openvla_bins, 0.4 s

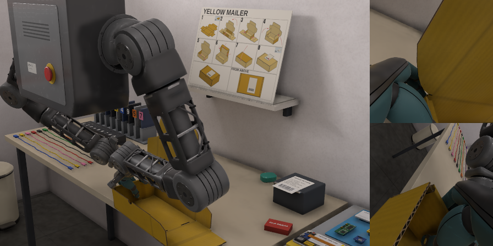R -163 229 1509, 40 74 54, -61 -22 76, 6, tips 16 37 123, 21 58 124, 4 58 124, -12 59 121. L -96 199 1529, 47 61 -63, -83 6 -56, 67, tips 34 -3 123, 21 -86 125, 4 -85 125, -12 -86 121. Base. Camera 1440, -1 -96 -29

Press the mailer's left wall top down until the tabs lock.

128 128 128 128 128 128 0 127 127 128 128 129 129 128 128 128 128 128 128 128 129 128 129 128 126 135 123 125 127 128 128 128 128 128 128 128 128 128 128 128 128
